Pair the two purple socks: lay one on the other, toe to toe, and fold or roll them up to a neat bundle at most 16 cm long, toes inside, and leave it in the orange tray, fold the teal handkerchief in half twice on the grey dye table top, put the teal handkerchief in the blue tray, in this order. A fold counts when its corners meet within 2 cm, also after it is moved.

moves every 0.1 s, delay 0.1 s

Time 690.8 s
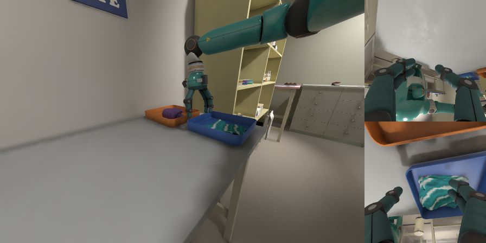C520 R519532367511599488575500566096t500443645i512556646m488556647e577464339 L377500263559580491513501599040t500529645i512472647m488471647e394455213 E454520

R505500484510492509500
R505500483511492509500
R504500483510492509500
R504501484509493508500
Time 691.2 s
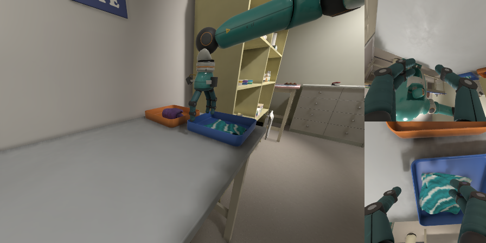C520 R521532361498600504567498574099t500441645i512557646m488557647e588455333 L377500263559580491513501599040t500529645i512472647m488471647e393455213 E454520

R504501489507495506500
R502500493504497504500
R501500496502498502500
hold
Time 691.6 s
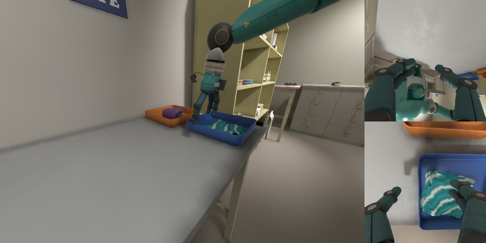C520 R522532356489599513562496578100t500441645i512557646m488557647e594447327 L377500263559580491513501599040t500529645i512472647m488471647e393455213 E454520

hold
R502500500500498500500
R503500498500494500500
R506500496500490499500
